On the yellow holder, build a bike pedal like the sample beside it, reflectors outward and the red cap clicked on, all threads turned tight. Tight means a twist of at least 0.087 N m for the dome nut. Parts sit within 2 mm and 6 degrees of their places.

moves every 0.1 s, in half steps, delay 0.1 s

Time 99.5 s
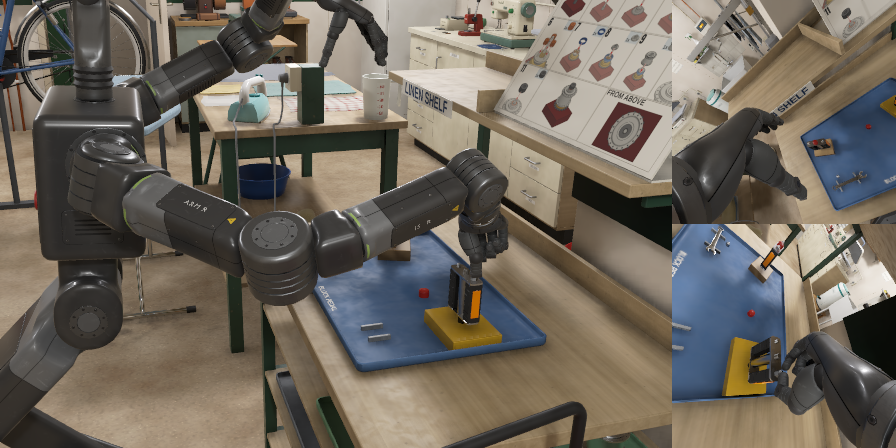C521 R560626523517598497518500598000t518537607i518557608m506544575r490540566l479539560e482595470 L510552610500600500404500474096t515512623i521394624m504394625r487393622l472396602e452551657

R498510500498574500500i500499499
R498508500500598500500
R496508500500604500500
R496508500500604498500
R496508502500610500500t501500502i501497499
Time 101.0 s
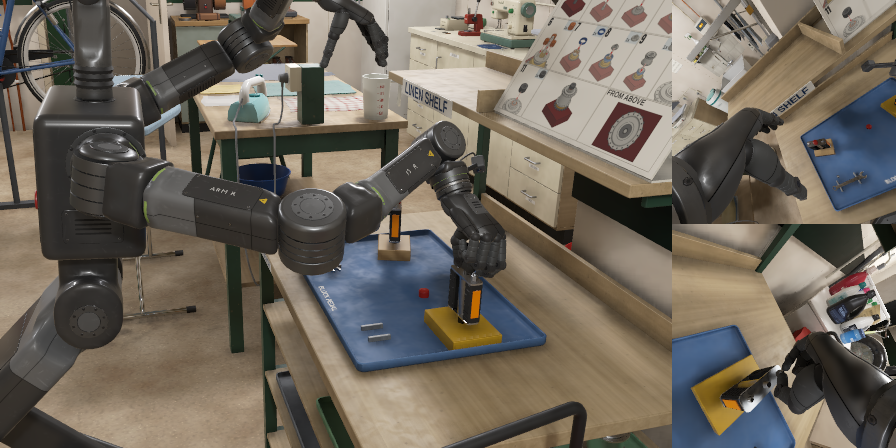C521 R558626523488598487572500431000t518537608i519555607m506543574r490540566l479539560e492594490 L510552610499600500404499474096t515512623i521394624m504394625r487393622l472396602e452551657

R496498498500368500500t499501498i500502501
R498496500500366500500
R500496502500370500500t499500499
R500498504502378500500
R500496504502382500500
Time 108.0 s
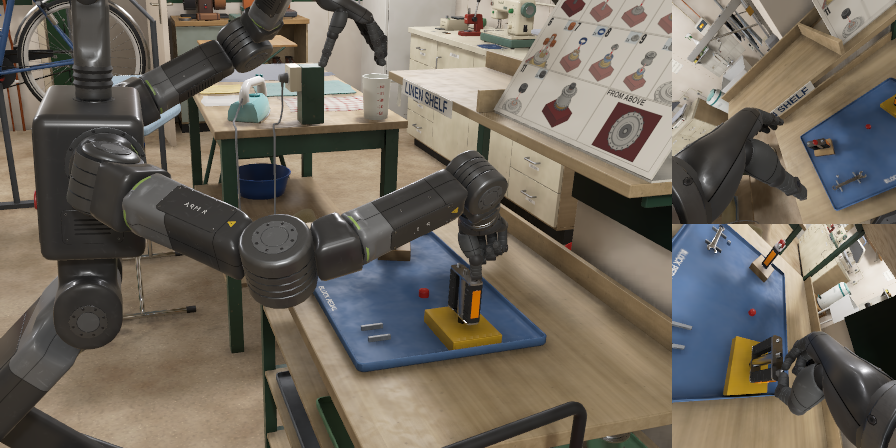C521 R560627523517598497518500598000t517537606i519556608m506544575r490540566l479539560e482596470 L510552610500600500404500474096t515512623i521394624m504394625r487393622l472396602e452551657

R498508500500598500500e475492462
R498508500500604500500t501502500e485502481
R498506500500606500500i499500501
R496502502500610500500
R498502502500618498500t502503500
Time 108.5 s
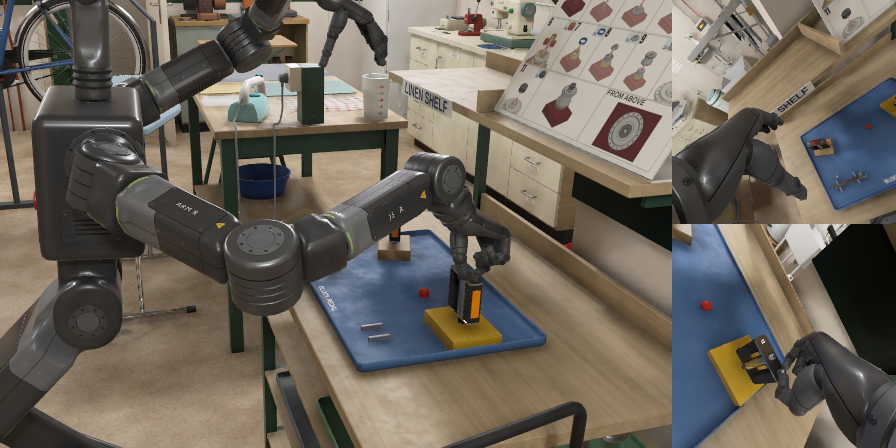C521 R560628523510598486578501562000t517536606i519557608m506544575r490540566l479539560e478595464 L510552610500600500404500474096t515512623i521394624m504394625r487393622l472396602e452551657

R498502502498626498500
R498502502498632498500
R498502502498636498500i500498500e555500604
R498502502498638498500t502503500
R498494502498608500500
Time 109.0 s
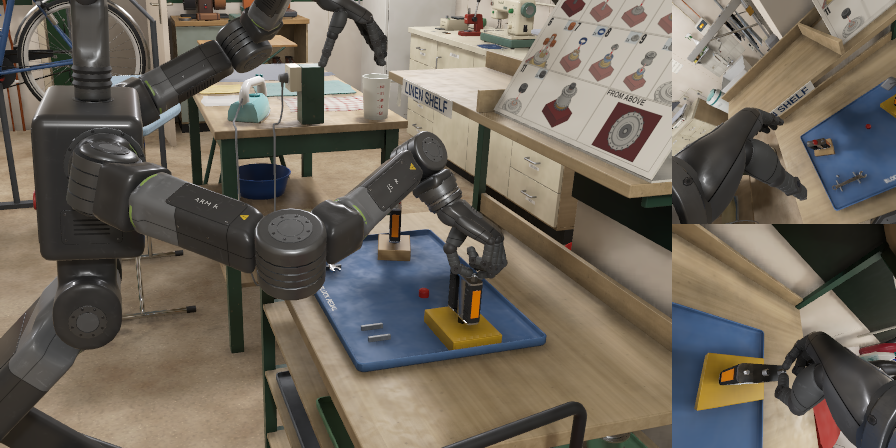C521 R559628522494599484594500467000t517537606i518557608m506544575r490540566l479539560e487596479 L510552610500600500404500474096t515512623i521394624m504394625r487393622l472396602e452551657

R498484502498558500500i500498499
R498480502498488500500t502503500
R498486500498424500500t501504499e477492432
R496494498500384500500t500502499
R496500498500368500500t499499500i500501500
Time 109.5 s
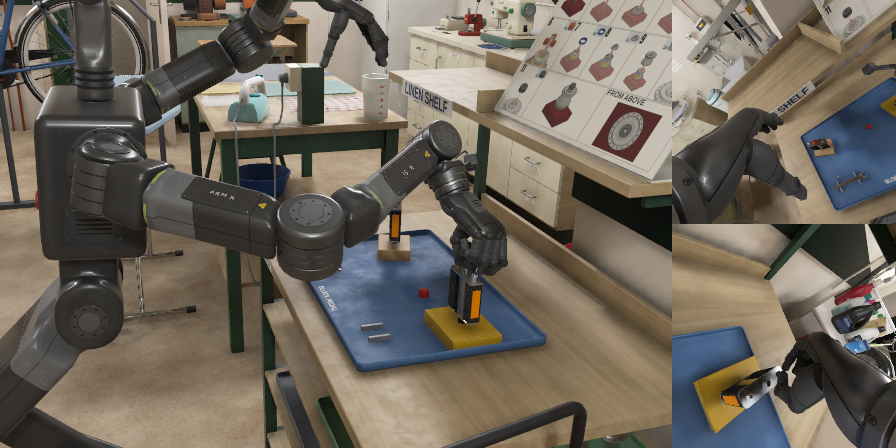C521 R559626523490598486582500442000t519539607i519556608m506543574r490540566l479539560e491595487 L510552610499600500404499474096t515512623i521394624m504394625r487393622l472396602e452551657

R498498500500366500500t499498500
R500498502500366500500t499498500
R502496504502374500500
R500496504502382500500
R500496502502388498500
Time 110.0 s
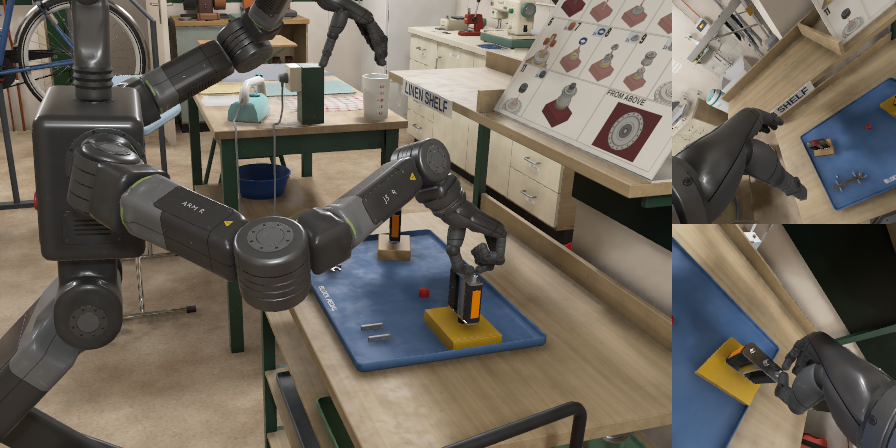C521 R559626523507598483590502544000t518538606i519557608m506544575r490540566l479539560e480595466 L510552610500600500404500474096t515512623i521394624m504394625r487393622l472396602e452551657

R500496502502390498500
R500496502502392500500
R498502504502414500500
R498510504502450500500
R498514502500502498500
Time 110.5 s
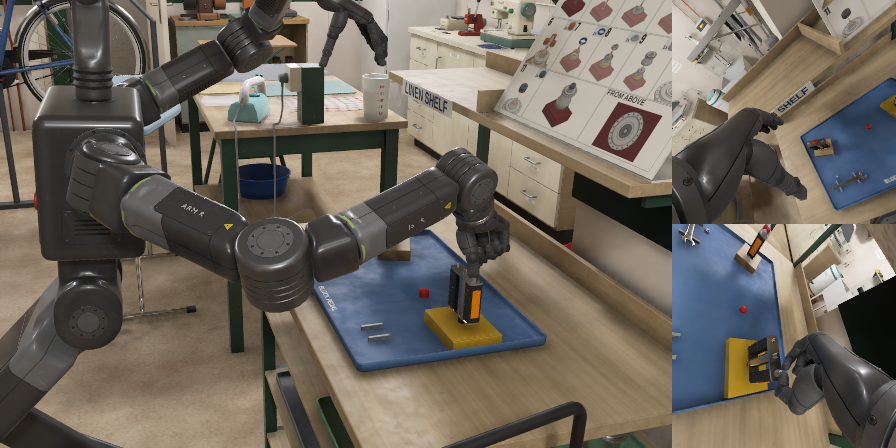C521 R560626523516599495525501597000t518538606i519557608m506544575r490540566l479539560e482596469 L510552610500600500404500474096t515512623i521394624m504394625r487393622l472396602e452551657

R498514500498556500500
R498512500498590500500
R498508500498604500500e480486468
R498508502500604500500t501501501
R496508502500606500500
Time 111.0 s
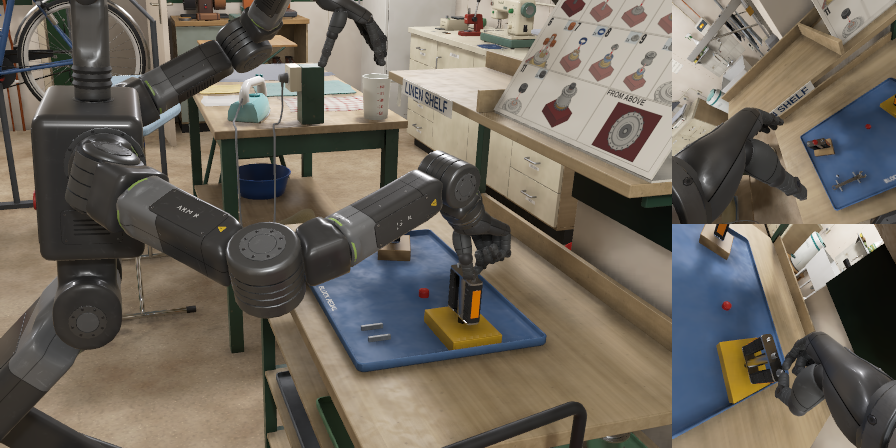C521 R560627523515598490553500585000t517537606i519557608m506544575r490540566l479539560e479596465 L510552610500600500404500474096t515512623i521394624m504394625r487393622l472396602e452551657

R496508502500612498500
R496508502498622498500i500499501
R498508502498630498500
R498508502498634500500t502501502e553500594
R498508502498638500500e554498612
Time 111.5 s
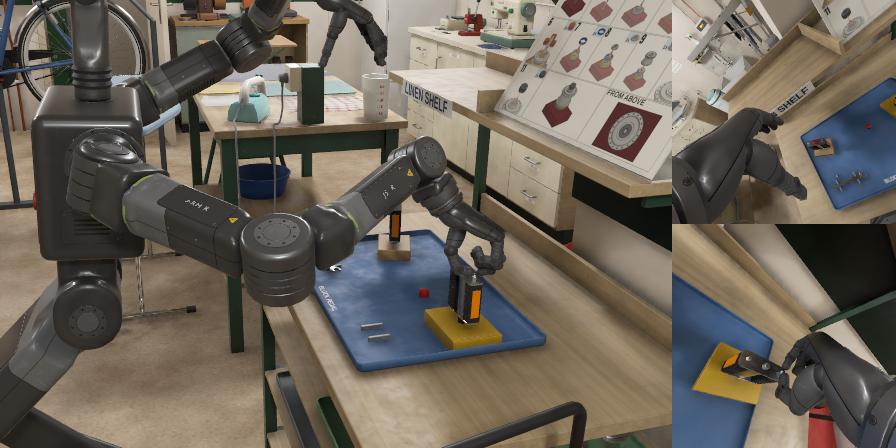C521 R559627522500599483600500500000t517537606i519557608m506544575r490540566l479539560e484596472 L510552610500600500404500474096t515512623i521394624m504394625r487393622l472396602e452551657

R496504504496628498500i500498500e546496612
R498494504496584498500t503501502
R498486502496526498500t503501502
R500486500498454498500i500497498
R498492498500402498500t501501500
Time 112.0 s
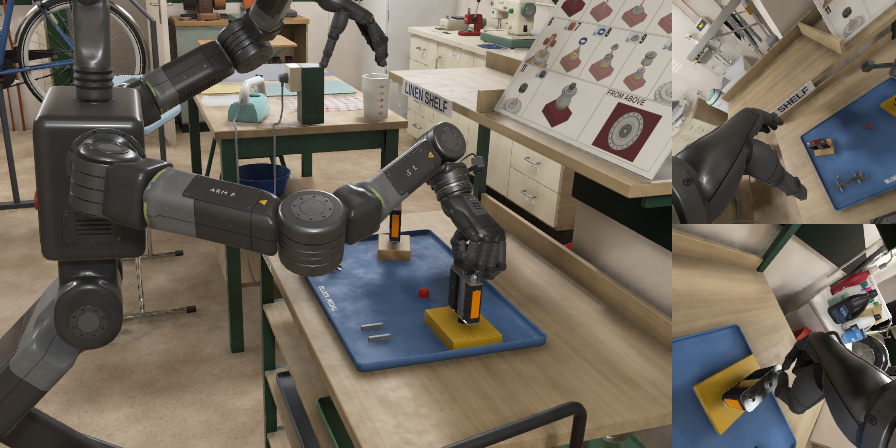C521 R558626523487598488570501429000t518538608i518557609m506544575r490540566l479539560e492594491 L510552610499600500404499474096t515512623i521394624m504394625r487393622l472396602e452551657

R496496498500372500500t500500499i500500499
R498498498500366500500t499500499
R500498500500368498500i500501500
R502496502502374498500t499499499
R500496504502380498500
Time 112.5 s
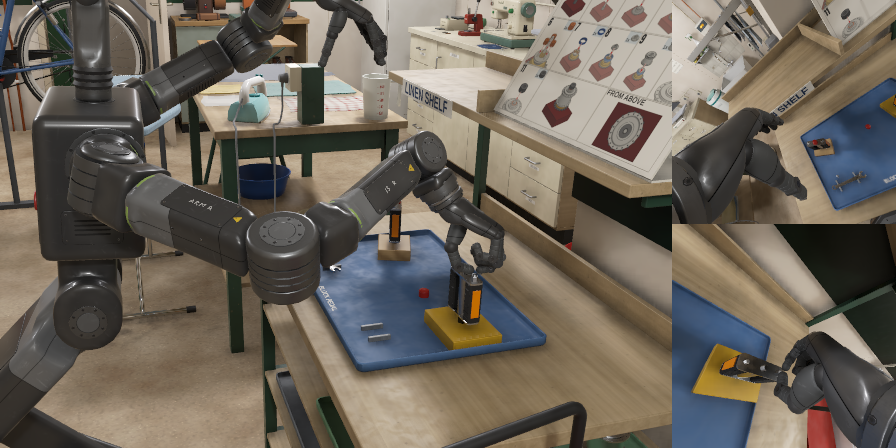C521 R559626522501598482599501513000t519538607i519556608m506543574r490540566l479539560e483596470 L510552610500600500404500474096t515512623i521394624m504394625r487393622l472396602e452551657

R500496504502386498500t499500499
R500496502502390498500t499500500
R500496502502390500500
R500498502500396500500
R498504504500426498500
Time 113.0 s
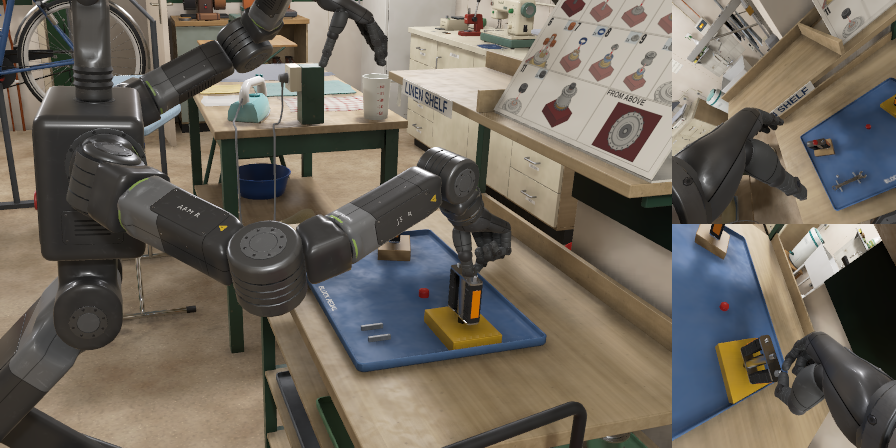C521 R560626523515598491548501588000t517538606i519556608m506544575r490540566l479539560e480596466 L510552610500600500404500474096t515512623i521394624m504394625r487393622l472396602e452551657

R498512504500468498500
R496514502500528500500
R496512500500572500500e477498464
R496508500498600500500e471490458
R496508500498604500500e482484473
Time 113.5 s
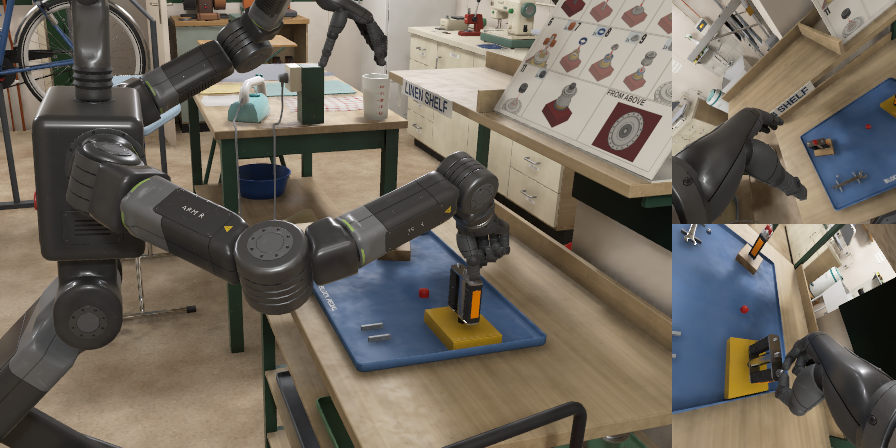C521 R560627523516598493537500593000t516537606i519556607m506544575r490540566l479539560e480597467 L510552610500600500404500474096t515512623i521394624m504394625r487393622l472396602e452551657

R498508502500604498500t502501501e497490492
R498508502500608498500
R498508502500616498500
R498508502498624500500i499500501
R498508502498632498500
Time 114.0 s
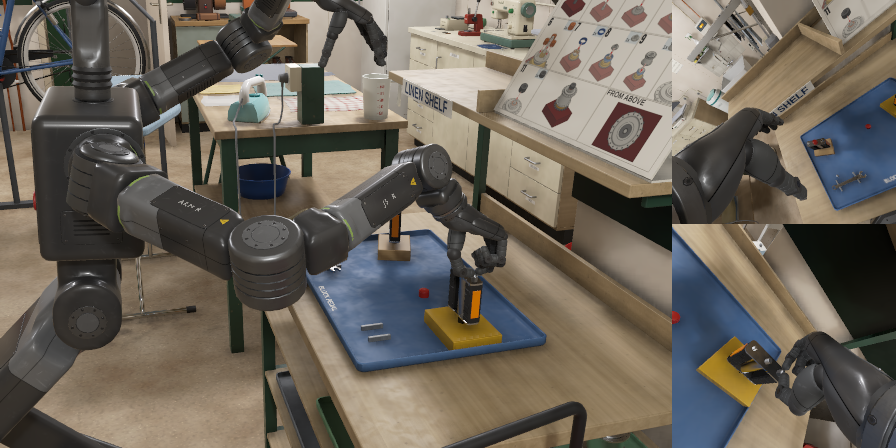C521 R559627522505599484595500532000t516537606i519557607m506544575r490540566l479539560e481595467 L510552610500600500404500474096t515512623i521394624m504394625r487393622l472396602e452551657

R498508502498636498500t503502501i500500502e553502600
R496508502498638498500e550498612
R496500502496610500500
R496490502496564500500t503502501i499500502
R498486502498498498500
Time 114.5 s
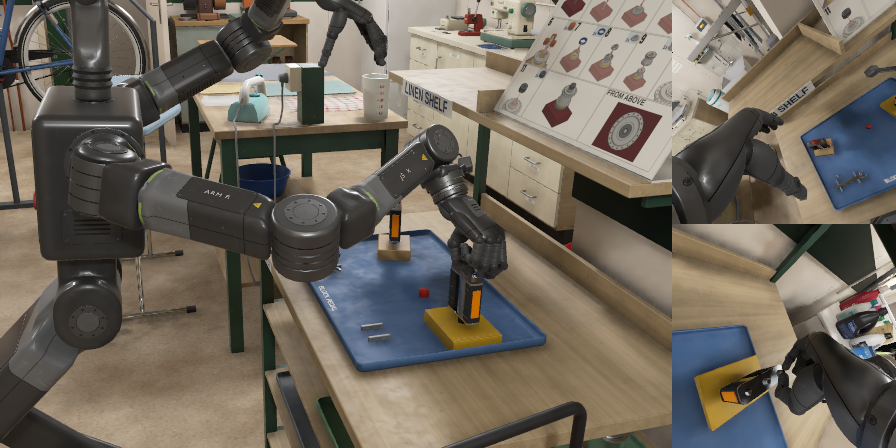C521 R558627523488599488575501434000t518537607i519557608m506544575r490540566l479539560e492594489 L510552610500600500404500474096t515512623i521394624m504394625r487393622l472396602e452551657

R498490498500432498500
R498494498500386498500i500499499
R496498498498368500500t498499499
R498498500500366498500i500500498
R500498502500370500500i500500499
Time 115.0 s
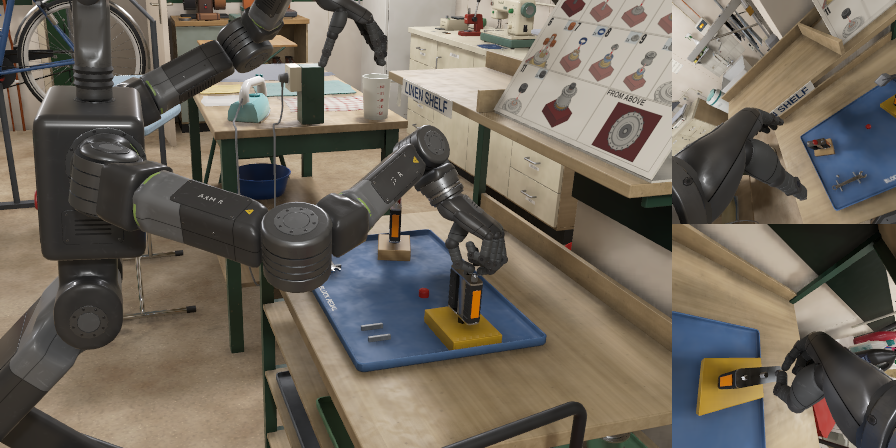C521 R559626523496598483598501479000t520539607i518556609m506543574r490540566l479539560e487595477 L509552610500600500404500474096t515512623i521394624m504394625r487393622l472396602e452551657

R502496504502376498500
R502496504502382498500
R500494502502390498500
R500494502502392500500
R500496502502392500500
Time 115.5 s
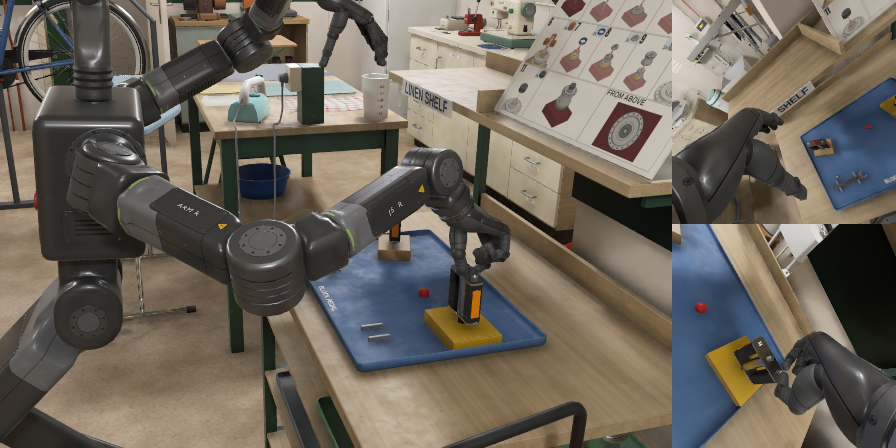C521 R560626523512598487570501571000t518538606i519556608m506543574r490540566l479539560e479596465 L510552610500600500404500474096t515512623i521394624m504394625r487393622l472396602e452551657

R500498504502404498500
R498496506502442498500
R496496504500476498500
R496496502
hold
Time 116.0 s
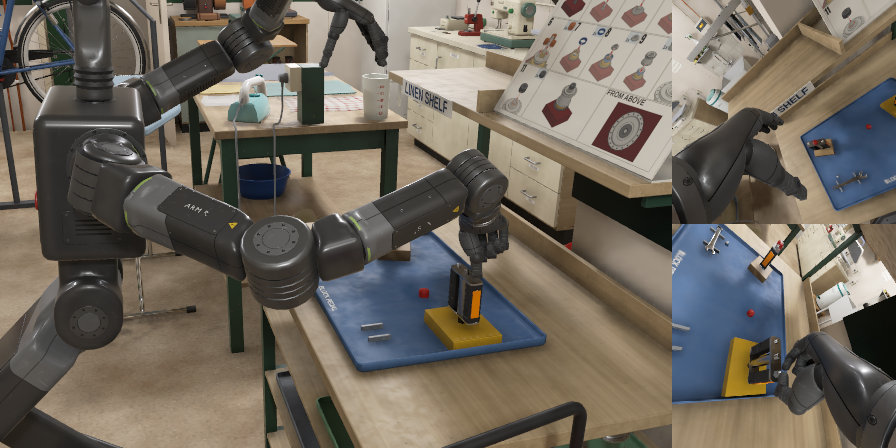C521 R560626524517598497517500598000t518538606i519556608m506543574r490540566l479539560e483596471 L510552610500600500404500474096t515512623i521394624m504394625r487393622l472396602e452551657

hold
hold
R498508500
R498516498500508500500
R496516498498540502500e482502475
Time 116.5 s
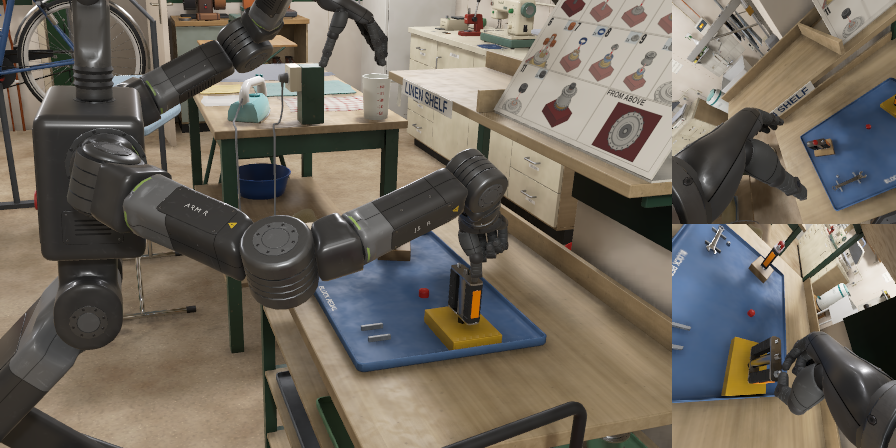C521 R560626524518598497517500599000t518538606i519556608m506543574r490540566l479539560e483596470 L510552610500600500404500474096t515512623i521394624m504394625r487393622l472396602e452551657

R498510500498576502500e473496462
R496510500498600500500e475498464
R496508500500606500500e483506481
R496508500500606500500
R498508500500612500500i500500502
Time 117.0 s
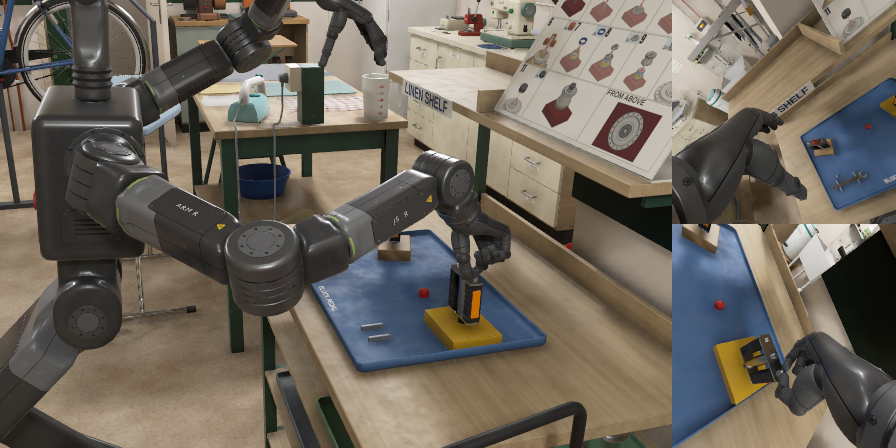C521 R560627523513598488568501574000t517537606i519556607m506543574r490540566l479539560e478596465 L510552610500600500404500474096t515512623i521394624m504394625r487393622l472396602e452551657

R496508500498618498500
R496508500498626498500
R496508500498632500500t502502501
R496508500498636500500e553500604
R496508500498636500500e550494614
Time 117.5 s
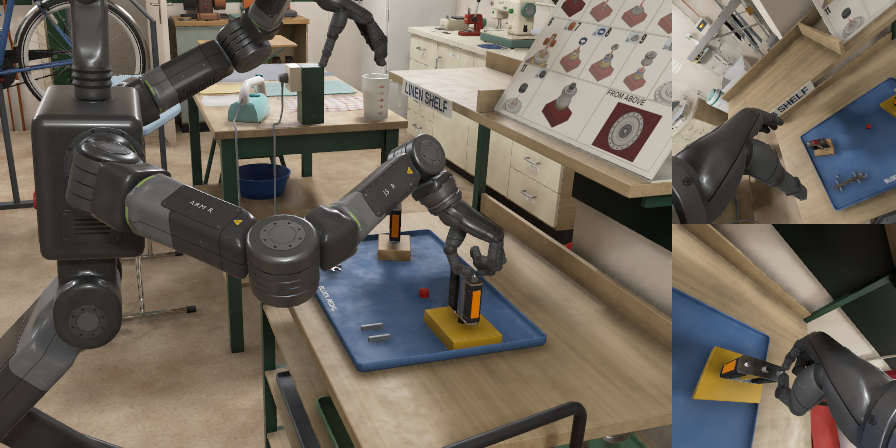C521 R559627522497599483599500486000t517537606i519556607m506543574r490540566l479539560e485597476 L510552610500600500404500474096t515512623i521394624m504394625r487393622l472396602e452551657

R496500500498602500500
R496490500t502503500i499501502
R496486498498480502500
R498490498498420500500i499500501
R496496496500380500500i500499499
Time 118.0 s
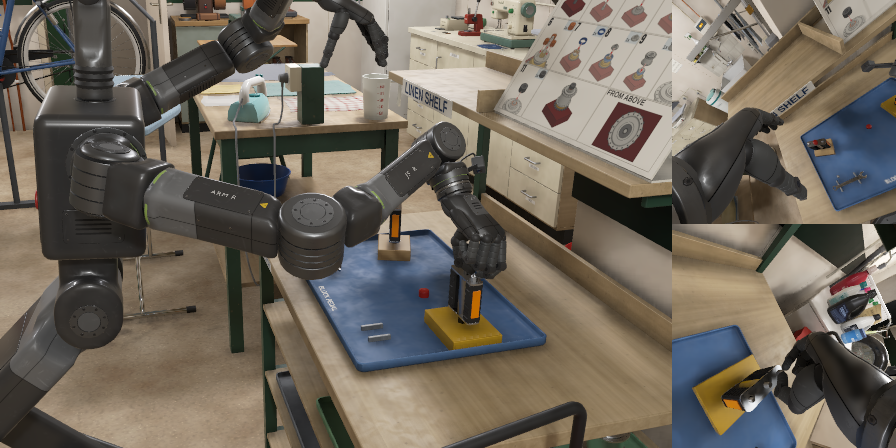C521 R559626523488598487573500431000t518538607i518557609m506543574r490540566l479539560e492596490 L510552611499600500404499474096t515512623i521394624m504394625r487393622l472396602e452551657

R496500500500368500500t499499499
R498498500500366500500
R500498504502366500500t499498500i500500499
R500496504502374500500
R500496504502382500500
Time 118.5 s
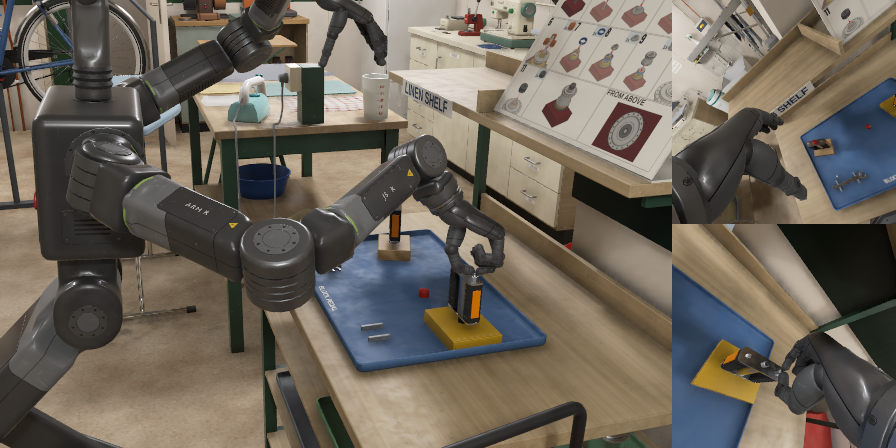C521 R559626522504598482596501527000t518538606i518557609m506543574r490540566l479539560e481597469 L510552610500600500404500474096t515512623i521394624m504394625r487393622l472396602e452551657

R500496502502388500500
R500496502502390500500
R500496504502392500500
R500502504502416498500
R498512504502454498500
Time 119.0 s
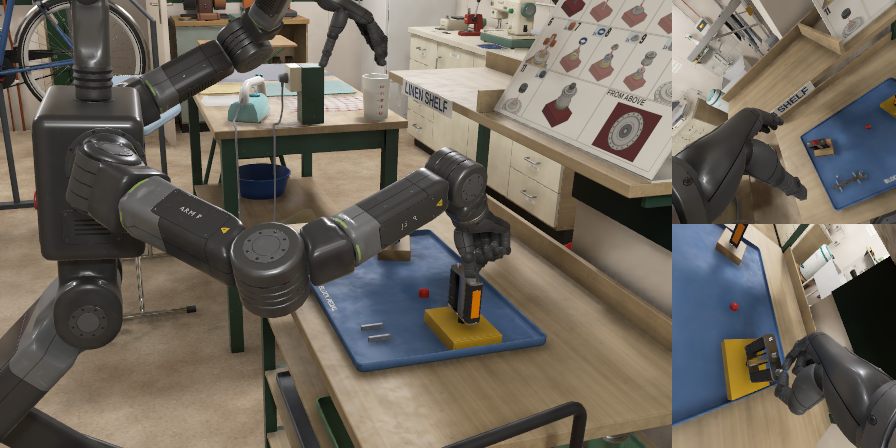C521 R560626523515599492537502593000t518538606i518557608m506543574r490540566l479539560e481598468 L510552610500600500404500474096t515512623i521394624m504394625r487393622l472396602e452551657

R496516500500510500500
R496510500500560500500
R496508500498594500500e473496460
R496506500498604500500e478486466
R496506502500604500500t501500502i500498499
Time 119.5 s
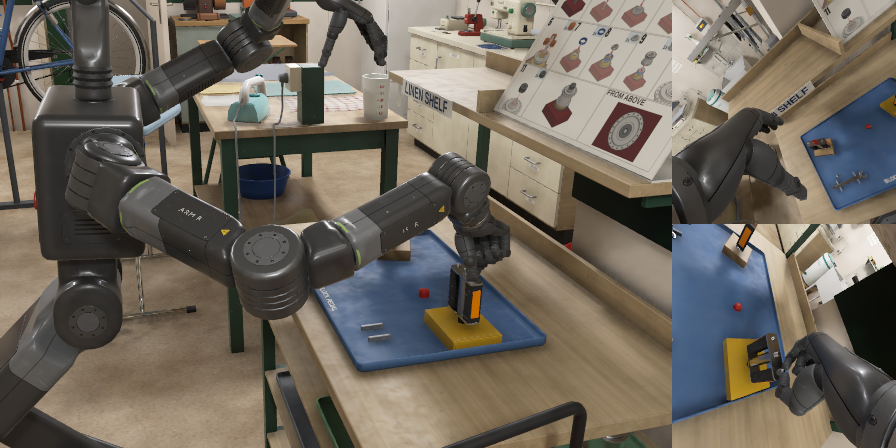C521 R560627523515598491548500588000t517538605i518558608m506544575r490540566l479539560e479598466 L510552610500600500404500474096t515512623i521394624m504394625r487393622l472396602e452551657

R498506502500606498500
R498506502500614498500t502500502
R498506502498622500500i500497499
R498506502498630500500t502500503e547500576
R498506502498634498500
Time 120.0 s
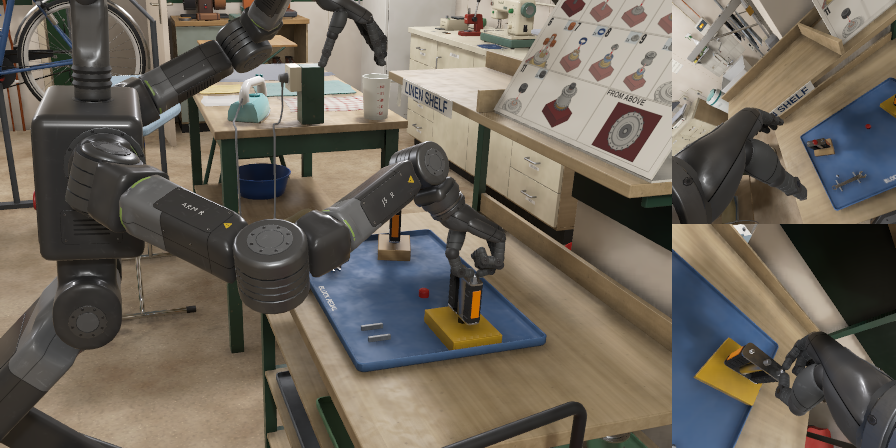C521 R559627522502599483598501518000t517537605i518558608m506544575r490540566l479539560e482597469 L510552610500600500404500474096t515512623i521394624m504394625r487393622l472396602e452551657

R498506502496636498500t503501503i501496499
R496504502496622498500
R496494502496578500500
R498488502498520498500
R500488500498450498500i501496497e485494453
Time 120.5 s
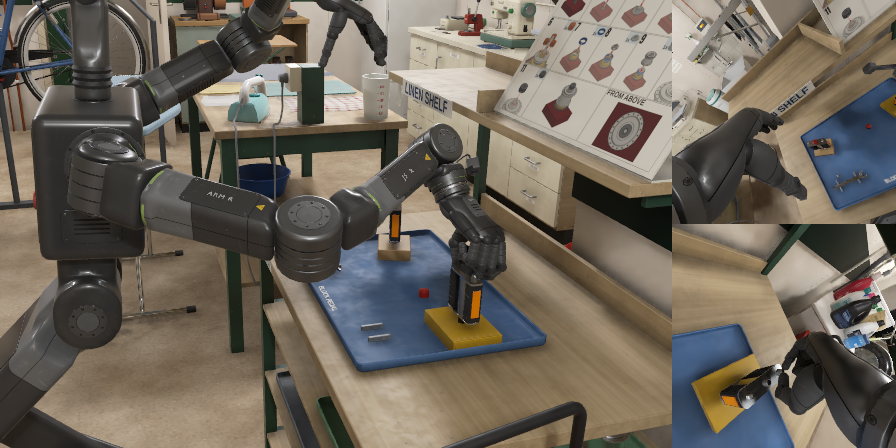C521 R558627523487598488571501429000t517537607i519558609m506544575r490540566l479539560e492596491 L510552610500600500404500474096t515512623i521394624m504394625r487393622l472396602e452551657

R500494498500398498500t501501500i500497498e466500409
R496496498500370500500t500501499i500501500
R498498500500366500500t499501498i499502501
R500496502500366498500
R500498502502372498500t498500499i499502501
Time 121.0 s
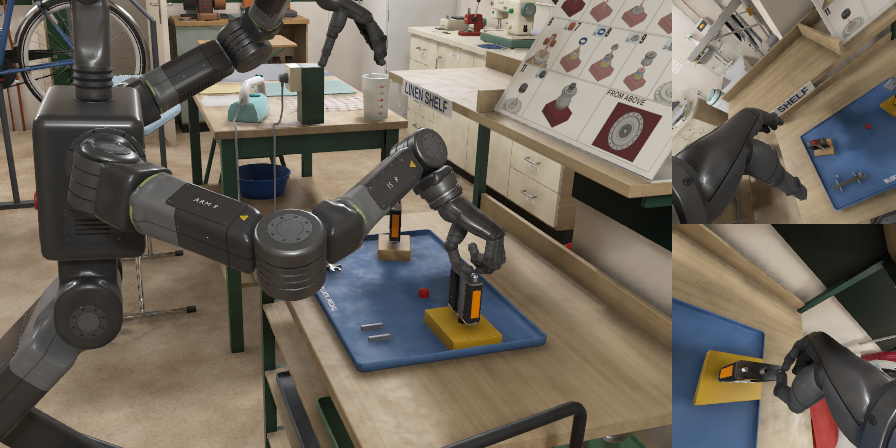C521 R559626522498598482600501495000t519538608i519555607m506544575r490540566l479539560e485596474 L509552610500600500404500474096t515512623i521394624m504394625r487393622l472396602e452551657

R500496502502380500500t499499499
R500496502502386500500
R500496502502390498500
R500496502502392498500
R500496502502400498500
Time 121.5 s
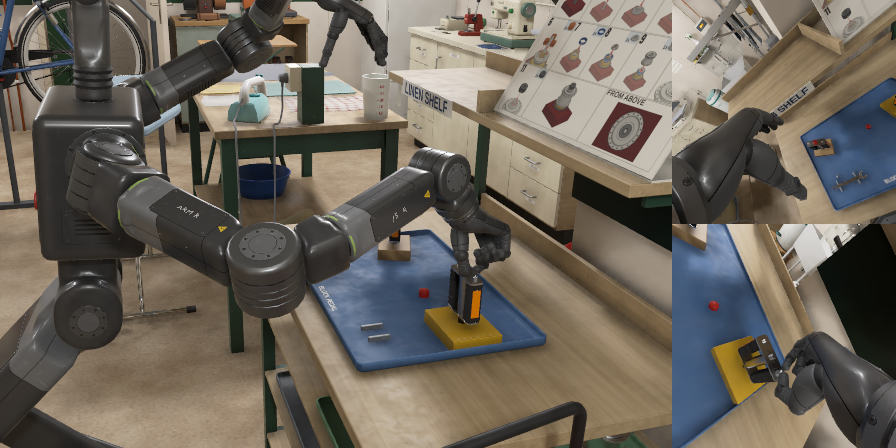C521 R560626523513598488560502580000t518537606i518557608m506544575r490540566l479539560e479597465 L510552610500600500404500474096t515512623i521394624m504394625r487393622l472396602e452551657

R498496504502434500500
R498496504502470500500
hold
hold
hold
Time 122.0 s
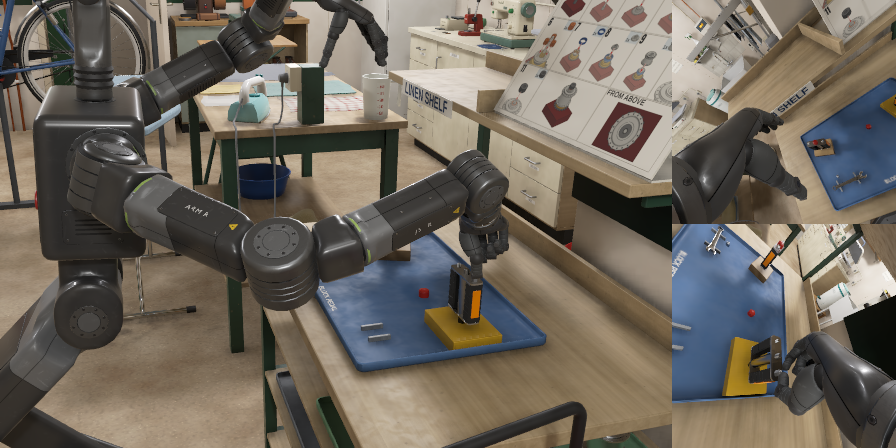C521 R560626523517599497517500598000t518537606i518557608m506544575r490540566l479539560e483597471 L510552610500600500404500474096t515512623i521394624m504394625r487393622l472396602e452551657

hold
R498500502
R498508502498500500500
R496516500498506500500
R496514500498538500500
